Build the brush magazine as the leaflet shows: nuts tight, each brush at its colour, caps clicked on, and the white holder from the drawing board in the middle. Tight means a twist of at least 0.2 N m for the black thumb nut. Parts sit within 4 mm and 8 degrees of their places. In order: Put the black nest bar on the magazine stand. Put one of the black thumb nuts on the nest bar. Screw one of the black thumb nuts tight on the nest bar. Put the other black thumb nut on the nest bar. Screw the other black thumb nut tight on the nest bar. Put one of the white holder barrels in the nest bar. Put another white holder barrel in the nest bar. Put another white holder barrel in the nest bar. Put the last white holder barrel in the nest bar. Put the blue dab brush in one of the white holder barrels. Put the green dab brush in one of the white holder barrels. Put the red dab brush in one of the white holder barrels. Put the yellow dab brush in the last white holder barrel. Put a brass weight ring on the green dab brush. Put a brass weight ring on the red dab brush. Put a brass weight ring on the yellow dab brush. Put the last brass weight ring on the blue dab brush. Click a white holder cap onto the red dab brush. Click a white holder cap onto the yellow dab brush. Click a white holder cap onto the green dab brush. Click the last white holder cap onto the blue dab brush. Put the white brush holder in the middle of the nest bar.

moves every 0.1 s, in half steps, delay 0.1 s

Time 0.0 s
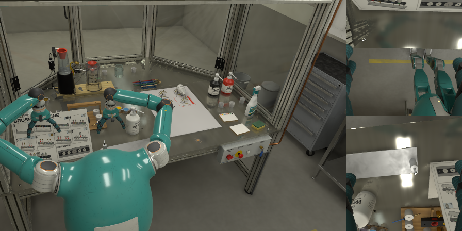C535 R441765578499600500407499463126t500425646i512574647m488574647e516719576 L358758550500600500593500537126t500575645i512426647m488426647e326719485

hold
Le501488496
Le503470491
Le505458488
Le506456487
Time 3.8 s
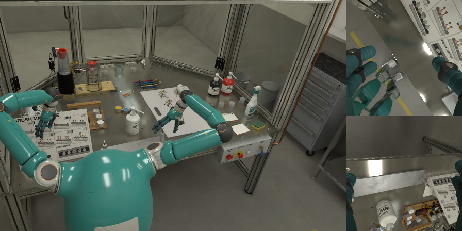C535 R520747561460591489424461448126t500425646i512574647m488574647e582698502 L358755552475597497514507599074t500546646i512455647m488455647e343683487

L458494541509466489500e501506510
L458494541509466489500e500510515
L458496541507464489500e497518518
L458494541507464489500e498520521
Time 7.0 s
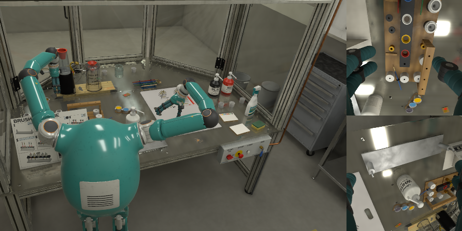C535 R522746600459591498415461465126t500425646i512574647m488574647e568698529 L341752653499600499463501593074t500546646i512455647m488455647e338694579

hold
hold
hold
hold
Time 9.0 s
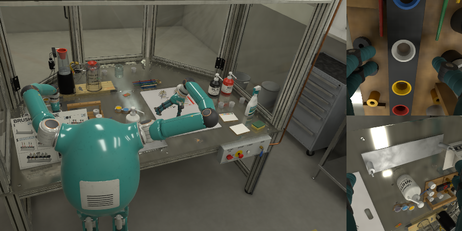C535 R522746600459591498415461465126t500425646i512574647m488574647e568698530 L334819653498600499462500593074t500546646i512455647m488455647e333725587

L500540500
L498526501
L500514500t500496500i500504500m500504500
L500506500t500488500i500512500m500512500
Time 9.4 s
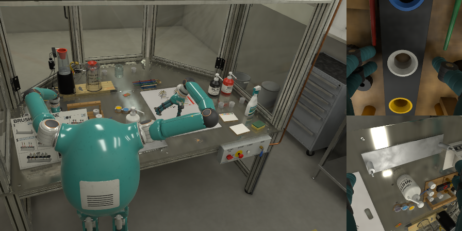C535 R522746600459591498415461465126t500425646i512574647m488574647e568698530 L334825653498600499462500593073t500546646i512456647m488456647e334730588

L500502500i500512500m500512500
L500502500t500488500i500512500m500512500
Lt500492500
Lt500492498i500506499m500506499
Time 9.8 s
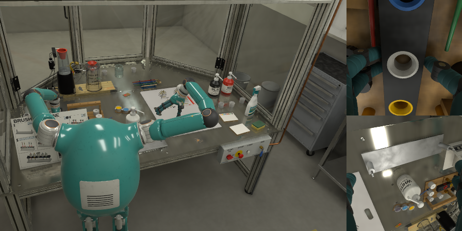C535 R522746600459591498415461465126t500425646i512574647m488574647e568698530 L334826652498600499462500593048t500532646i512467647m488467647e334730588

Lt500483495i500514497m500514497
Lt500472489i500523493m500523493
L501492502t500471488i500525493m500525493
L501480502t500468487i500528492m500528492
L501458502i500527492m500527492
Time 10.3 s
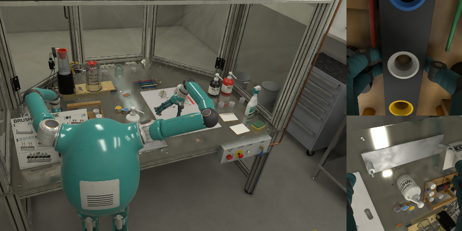C535 R522746600459591498415461465126t500425646i512574647m488574647e568698530 L334825653498600499462500593044t500530645i512469646m488469646e333729588

L500440500502502499500
L502428499500504500500
L508424499500506500500
L526424502500514500500
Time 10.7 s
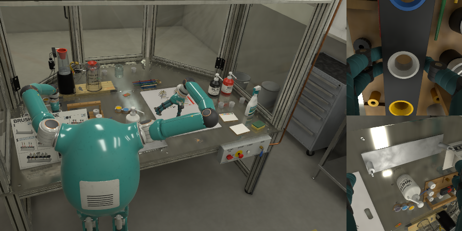C535 R522746600459591498415461465126t500425646i512574647m488574647e568698530 L335810653498600500465499594043t500530645i512469646m488469646e331720585

L545428502499522498500
L566430502499528498500
L576430503499532498500e525456505
L581432504499536498500e528460508
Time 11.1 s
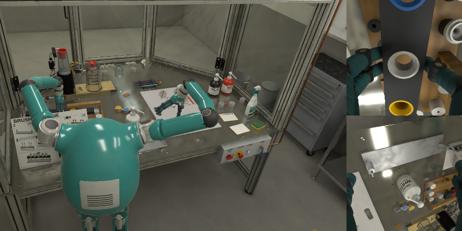C535 R522746600459591498415461465126t500425646i512574647m488574647e568698530 L348796654500600500484500599043t500530645i512469646m488469646e334711585

L575436504500536500500e528466508
L568446503500536500500e526474509
L563444505500536500500e526476509
L558450503499536498500e524482509
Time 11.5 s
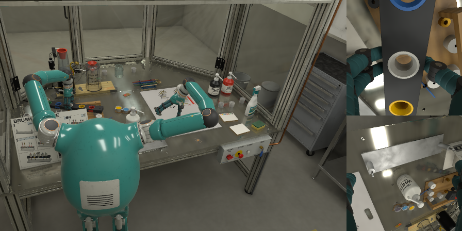C535 R522746600459591498415461465126t500425646i512574647m488574647e568698530 L363784654499600500512500599043t500530645i512469646m488469646e340705586

L554452504499538498500e523482507
L551452503500538500500e525482507
L551456503500536500500e528486508
L552452504502536499500e530484507
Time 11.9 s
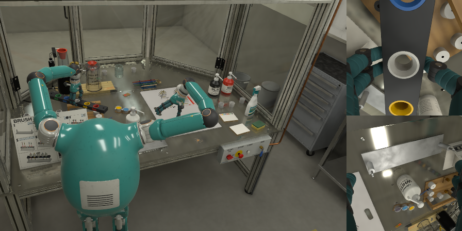C535 R522746600459591498415461465126t500425646i512574647m488574647e568698530 L375774655500600500539500592043t500530645i512469646m488469646e345701588

L552454504500536500500e530486509
L551458503500536500500e531488511
L551456503500536500500e532488509
L553452502500538500500e535486506
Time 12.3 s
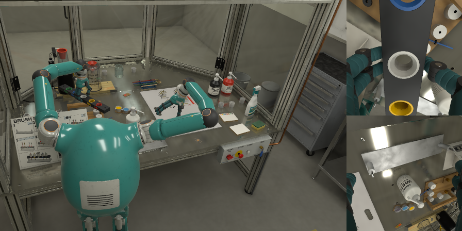C535 R522746600459591498415461465126t500425646i512574647m488574647e568698530 L386765656500600500563500578043t500530645i512469646m488469646e352698590

L552460498500538500500e534490508
L553468494500536500500e529490505
L551472490500536500500e524490503
L553484481500536500500e520492502
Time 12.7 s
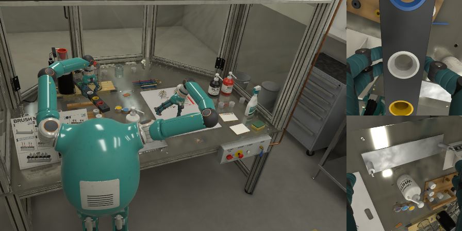C535 R522746600459591498415461465126t500425646i512574647m488574647e568698530 L396759656500600500580500560043t500530645i512469646m488469646e357697591

L553490477500536500500e517492501
L555492474501538497500e516492499
L552498471499538498500e515496501
L552498471500536500500e515494501
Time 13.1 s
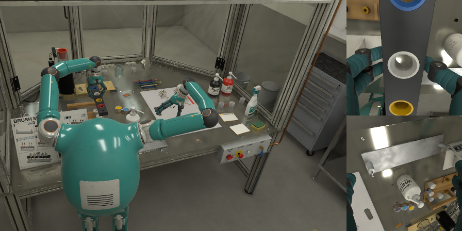C535 R522746600459591498415461465126t500425646i512574647m488574647e568698530 L408757651500600500594500535043t500530645i512469646m488469646e361695592

L554502470500536500500e518498505
L554498470500536500500e520496502
L554494470500536500500e523494501
L554502470500536500500e525500505
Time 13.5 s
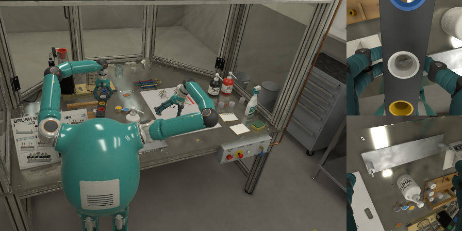C535 R522746600459591498415461465126t500425646i512574647m488574647e568698530 L419758644500600500600500508043t500530645i512469646m488469646e365695592

L552500473500536500500e525500505
L552496473499538498500e527498504
L552498471499538498500
L554498470500536500500
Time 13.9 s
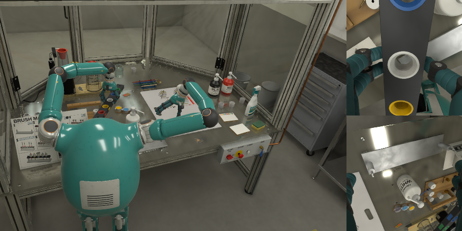C535 R522746600459591498415461465126t500425646i512574647m488574647e568698530 L432759637500600500597500476043t500530645i512469646m488469646e372695593

L554498470500536500500
L554498470500536500500
L552498471500536500500
L552500471500536500500
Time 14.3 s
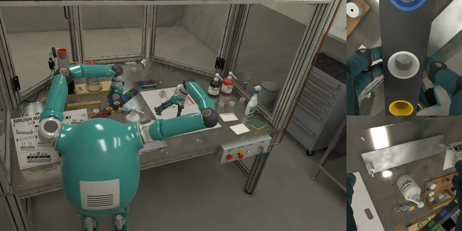C535 R522746600459591498415461465126t500425646i512574647m488574647e568698530 L443759632500600500588500453043t500530645i512469646m488469646e378695594

L552498473501536497500
L554498472501538497500
L554500470500538500500
L551508469500534500500
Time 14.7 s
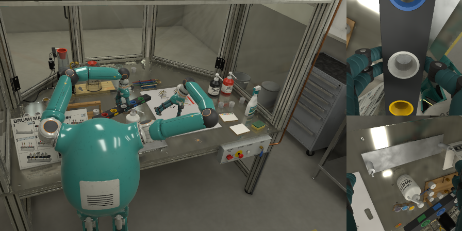C535 R522746600459591498415461465126t500425646i512574647m488574647e568698530 L456760625500600500569500428043t500530645i512469646m488469646e388697594

L547520470500530500500
L543538470500526500500
L542554468499522498500
L538572469501520497500e529530505
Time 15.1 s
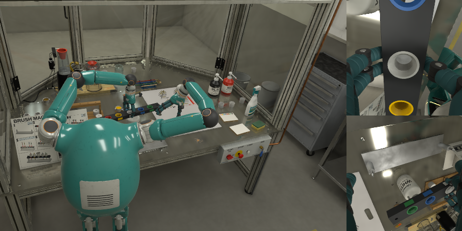C535 R522746600459591498415461465126t500425646i512574647m488574647e568698530 L465767619500600500554500416043t500530645i512469646m488469646e393700595

L536582468501516497500e531534505
L530576469501512497500e529536505
L525566473499510498500e525534505
L518546484500508500500
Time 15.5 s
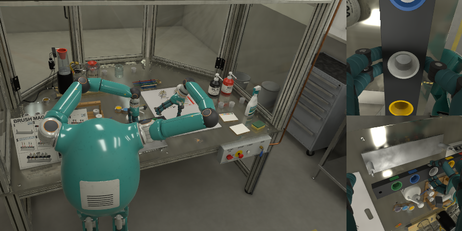C535 R522746600459591498415461465126t500425646i512574647m488574647e568698530 L473786612501600500543499410043t500530645i512469646m488469646e401710596

L510526491502504499500
L505508494
hold
Lt500469488i500527491m500527491
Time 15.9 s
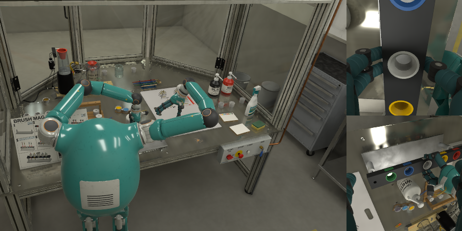C535 R522746600459591498415461465126t500425646i512574647m488574647e568698530 L474790610502600501542500409043t500530645i512469646m488469646e403712596

hold
L501496502
L499500504
L497508509501500502500
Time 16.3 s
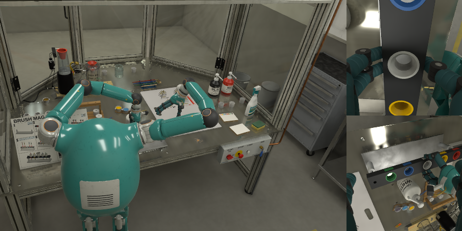C535 R522746600459591498415461465126t500425646i512574647m488574647e568698530 L474791611502600501542500409043t500530645i512469646m488469646e403712596

L496516514
L498520513501500502500
L500518506
L501512502
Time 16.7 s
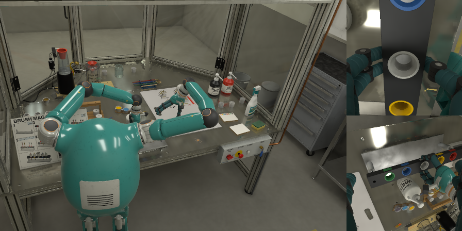C535 R522746600459591498415461465126t500425646i512574647m488574647e568698530 L474795613500600501542501409043t500530645i512469646m488469646e404715597

hold
hold
hold
L499502498
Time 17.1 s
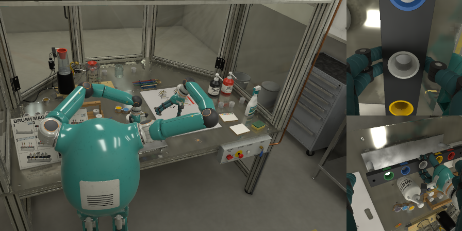C535 R522746600459591498415461465126t500425646i512574647m488574647e568698530 L474796613500600501542501409043t500530645i512469646m488469646e404716597

L497508499
L497514499
L500514500
L500514500
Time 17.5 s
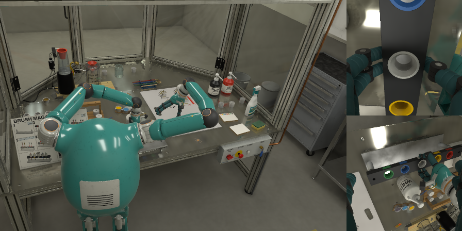C535 R522746600459591498415461465126t500425646i512574647m488574647e568698530 L474800613500600501542501409043t500530645i512469646m488469646e404718597

L500512500
L500512500
L500510500
hold
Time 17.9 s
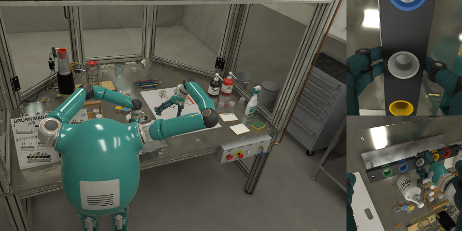C535 R522746600459591498415461465126t500425646i512574647m488574647e568698530 L474803613500600501542501409043t500530645i512469646m488469646e405720597

hold
hold
hold
L500500500
L500504500501500497500
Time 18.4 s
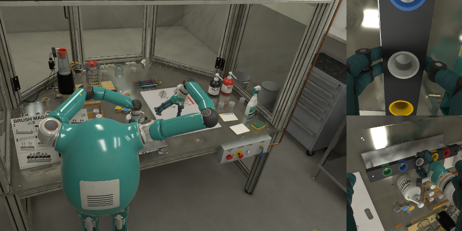C535 R522746600459591498415461465126t500425646i512574647m488574647e568698530 L474804613500600501542501409043t500530645i512469646m488469646e405720597

L499508498
L499510498
L500510500
L500506500
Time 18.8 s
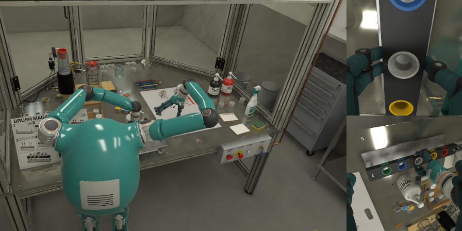C535 R522746600459591498415461465126t500425646i512574647m488574647e568698530 L474807613501600502542501409043t500530645i512469646m488469646e404722598

hold
hold
L500502500t500476493i500521494m500521494
L500500500t500492499i500507499m500507499
Lt500501500i500499500m500499500
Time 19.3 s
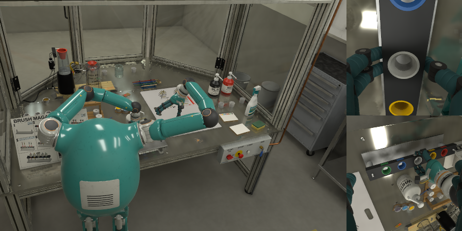C535 R522746600459591498415461465126t500425646i512574647m488574647e568698530 L474807613501600502542501409044t500530645i512469646m488469646e404722598

Lt500502500i500498500m500498500
Lt500503499i500497500m500497500
Lt500503500i500496500m500496500
Lt500509500i500491500m500491500
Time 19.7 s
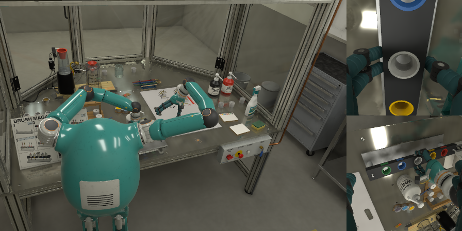C535 R522746600459591498415461465126t500425646i512574647m488574647e568698530 L474807613501600502542501409051t500534645i512466646m488466646e404722598

Li500493500m500493500
hold
L500490500
L499474498
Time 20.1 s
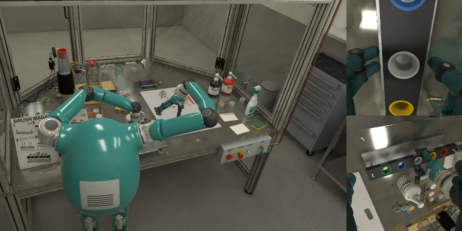C535 R522746600459591498415461465126t500425646i512574647m488574647e568698530 L474807613501600502542501409065t500541645i512460647m488460646e404722598

L494460502500496500500
L487454506500490500500t500499500i500501500m500501500
L473464513499482503500t500490500i500509500m500509500
L460484519499472503500t500488500i500512500m500512500
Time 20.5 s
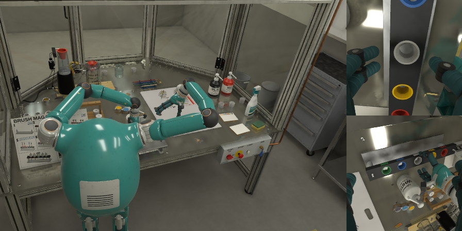C535 R522746600459591498415461465126t500425646i512574647m488574647e568698530 L470798614501600501549501413062t500540645i512461647m488461646e401716598

L451498524499466503500t500488500i500512500m500512500
L447500525499464503500t500496500i500503500m500503500
L447502525499462504500t500485496i500511497m500511497
L449502525499462504500t500497500i500503500m500503500
